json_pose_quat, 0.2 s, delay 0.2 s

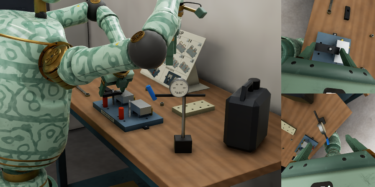R 396 -334 333, -1 0 -100, -61 -79 0, 110. L 403 93 82, 0 57 -82, 100 0 0, 81. Base. Camera -329 -1454 716, 45 82 -35, 87 -49 -1
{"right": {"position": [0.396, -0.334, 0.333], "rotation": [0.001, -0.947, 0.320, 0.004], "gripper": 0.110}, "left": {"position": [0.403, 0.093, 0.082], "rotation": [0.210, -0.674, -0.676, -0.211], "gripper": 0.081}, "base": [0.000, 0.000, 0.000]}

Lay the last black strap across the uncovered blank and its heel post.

{"right": {"position": [0.397, -0.334, 0.333]}, "left": {"position": [0.403, 0.093, 0.081], "rotation": [0.206, -0.674, -0.677, -0.211], "gripper": 0.091}}
